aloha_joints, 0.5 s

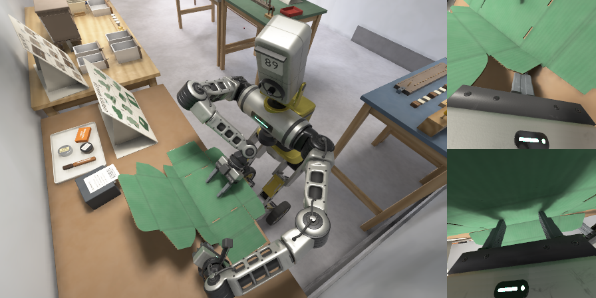R joints 115 -8 -116 123 -122 87 -42, 373 38 18, 77 -2 -64, 3 100 0, 69. L joints 95 37 -109 51 -33 90 -155, 524 204 28, -27 -65 -71, -37 75 -54, 0. Torso joints 231. Base. Camera 622 379 806, -40 -47 -79, -79 62 3
[1.659, 0.639, -1.902, 0.897, -0.572, 1.570, -2.699, 0.00, 2.014, -0.131, -2.018, 2.142, -2.122, 1.521, -0.734, 0.62, 0.231, 0.000, 0.000, 0.000]

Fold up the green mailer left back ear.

[1.798, 0.830, -1.884, 1.390, -0.628, 1.370, -2.445, 0.00, 1.991, -0.124, -2.036, 2.137, -2.122, 1.489, -0.741, 0.62, 0.230, 0.000, 0.000, 0.000]
